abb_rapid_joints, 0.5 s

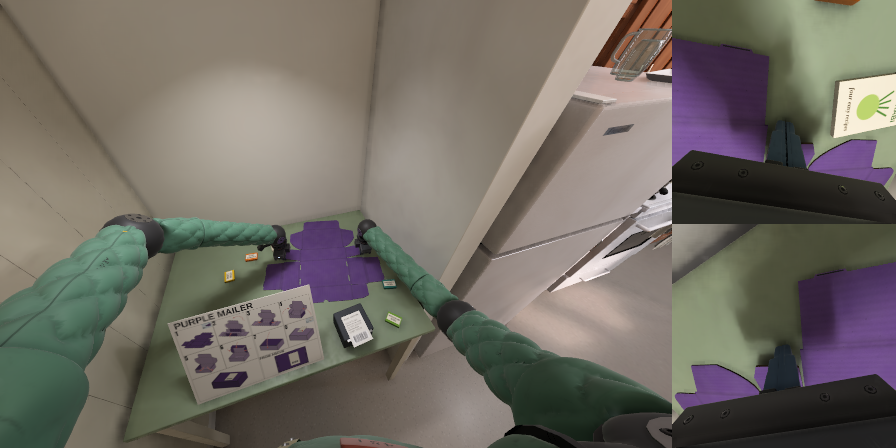R joints 36 17 -37 64 29 -76 -71, 916 -204 18, 19 1 -98, -98 -7 -19, 0. L joints 74 25 -118 65 79 -43 -43, 912 200 17, 19 -1 -98, 98 -6 20, 0. Torso joints 928. Base. Head -5 41. Camera 153 -6 914, 74 -6 -67, -8 -100 0
T_ROB_R: MoveAbsJ [35.6,16.9,-36.5,63.8,28.6,-76.2,-71.1], vmax, fine, tool0;
T_ROB_R: g_MoveTo 0.0;
T_ROB_L: MoveAbsJ [73.6,25.2,-118.3,64.7,79.4,-43.4,-42.8], vmax, fine, tool0;
T_ROB_L: g_MoveTo 0.0;
Set_torso [927.9];
Set_base [0.0,0.0,0.0];
Set_head [-4.6,41.3];

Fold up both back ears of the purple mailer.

T_ROB_R: MoveAbsJ [34.8,16.7,-35.5,66.3,26.1,-77.1,-64.3], vmax, fine, tool0;
T_ROB_L: MoveAbsJ [75.1,25.3,-119.4,66.6,77.2,-44.0,-33.7], vmax, fine, tool0;
T_ROB_L: g_MoveTo 5.0;
Set_base [-0.1,0.0,0.0];
